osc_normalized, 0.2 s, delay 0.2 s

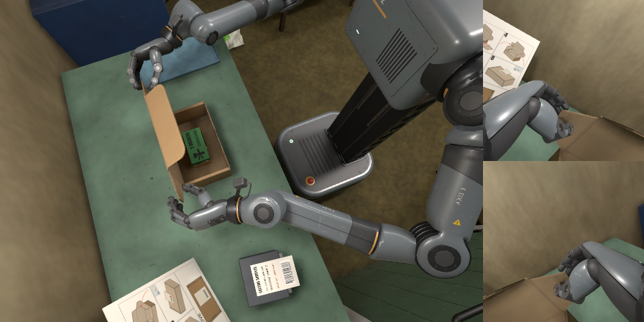R 681 -207 987, 43 80 -41, 88 -47 0, 25, tips 16 26 123, 25 68 125, 6 68 125, -15 69 121. L 683 126 984, 42 -81 -41, -89 -46 1, 26, tips 17 -26 123, 25 -68 124, 6 -68 125, -15 -68 121. Base. Camera 579 294 1657, -10 -28 -96, -93 36 -1

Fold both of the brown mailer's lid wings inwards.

[0.000, 0.000, 0.000, 0.000, 0.000, 0.000, 0.79, 0.000, 0.014, 0.006, -0.002, -0.027, 0.001, 0.000, -0.029, 0.001, 0.002, -0.027, 0.001, 0.000, 0.000, 0.000, 0.000, 0.000, 0.000, 0.74, 0.000, -0.014, 0.000, -0.002, 0.018, 0.000, 0.000, 0.028, 0.000, 0.002, 0.022, 0.000, 0.000, 0.000, 0.000]
